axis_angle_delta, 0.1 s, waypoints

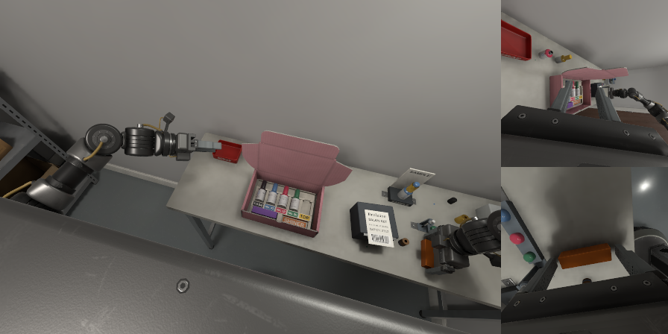R 420 -509 25, 0 0 -100, -100 9 0, 108. L 499 236 239, 45 -79 -42, -25 -56 79, 44. Base. Head 15 58. Camera 117 18 795, 52 14 -84, 26 -97 0

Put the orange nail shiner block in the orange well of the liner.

right position: 0.0 0.0 0.0; rotation: -0.27 -0.86 -0.44 0.1; gripper: 8.6
left position: 0.0 0.0 0.0
base: 0.0 0.0 0.0
head: 0.9 -0.3
